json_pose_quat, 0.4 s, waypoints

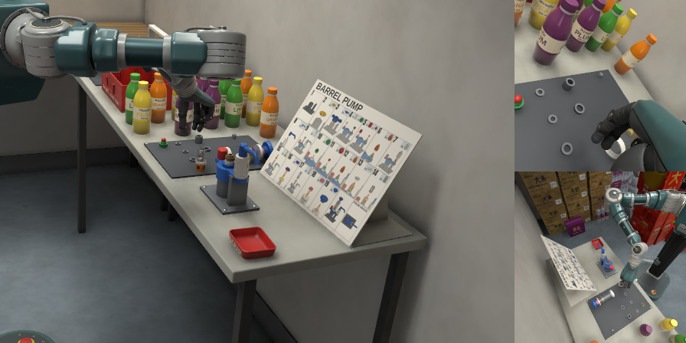R 516 -87 115, 0 0 -100, 97 24 0, 40, tips 15 19 125, 23 74 126, 7 75 125, -10 40 66, -22 39 59. Base. Camera -603 -1378 763, 67 62 -40, 71 -70 11
{"arm": {"position": [0.516, -0.087, 0.115], "rotation": [0.000, 0.615, 0.788, 0.001], "gripper": 0.040, "thumb": [0.015, 0.019, 0.125], "index": [0.023, 0.074, 0.126], "middle": [0.007, 0.075, 0.125], "ring": [-0.010, 0.040, 0.066], "little": [-0.022, 0.039, 0.059]}, "base": [0.000, 0.000, 0.000]}

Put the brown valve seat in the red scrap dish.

{"arm": {"position": [0.492, -0.231, 0.144], "rotation": [0.000, 0.615, 0.788, -0.001], "gripper": 0.041, "little": [-0.021, 0.039, 0.059]}}
